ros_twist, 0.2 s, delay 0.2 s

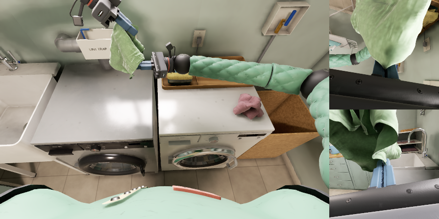R 645 120 283, -22 97 14, 97 20 11, 2. L 625 104 446, 8 -65 -75, 99 12 1, 2. Base. Head 0 56. Camera 136 2 723, 55 0 -83, 0 -100 0

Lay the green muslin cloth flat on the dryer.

right_twist: {linear: {x: 0.001, y: -0.012, z: 0.026}, angular: {x: -0.22, y: 0.12, z: 0.45}}
right_gripper: {position: 0.005}
left_twist: {linear: {x: 0.006, y: 0.086, z: -0.007}, angular: {x: 0.03, y: 0.00, z: -0.25}}
left_gripper: {position: 0.002}
cmd_vel: {linear: {x: 0.000, y: 0.000}, angular: {z: 0.00}}
head: {pan: 0.00, tilt: 0.00}
